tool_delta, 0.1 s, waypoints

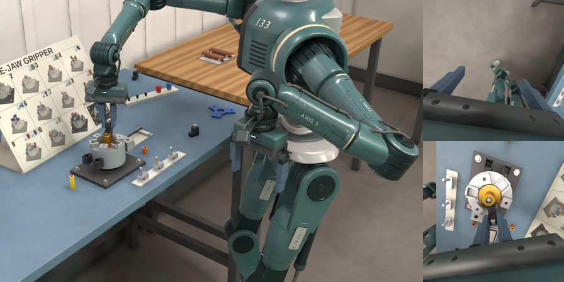R -271 812 1561, 0 100 0, -100 0 8, 15. L 118 707 1129, 1 100 1, -75 0 66, 110. Base. Camera 945, 1 48 88, 100 -3 0

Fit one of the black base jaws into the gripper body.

R500500506499500500494 L500500501 B500500500
